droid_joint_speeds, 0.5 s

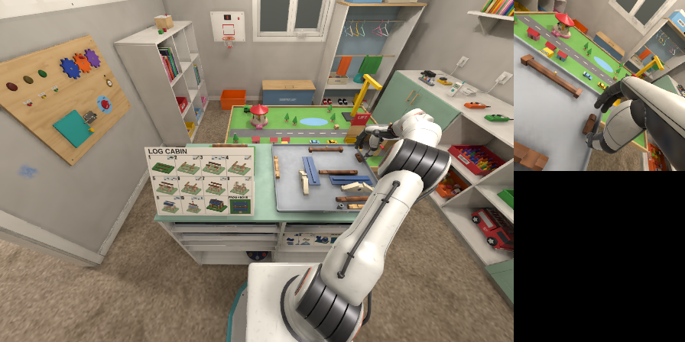R joints 40 49 58 17 56 -71, 727 -422 70, -1 2 -100, 100 0 -1, 64, tips 22 24 177, 34 108 178, 9 109 178, -14 57 94, -30 55 85. Torso joints 427. Base. Head 0 48. Camera 21 154 692, 67 0 -74, 0 -100 0

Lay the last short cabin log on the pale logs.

[0.00, 0.00, 0.00, 0.00, -0.01, 0.02, 0.53, 0.000, 0.000, 0.000, 0.000, 0.000, 0.000, 0.000, 0.000, 0.000, 0.000, 0.000, 0.000, 0.000, 0.000, 0.000, 0.000, 0.000, 0.000, 0.000, 0.00, 0.00]
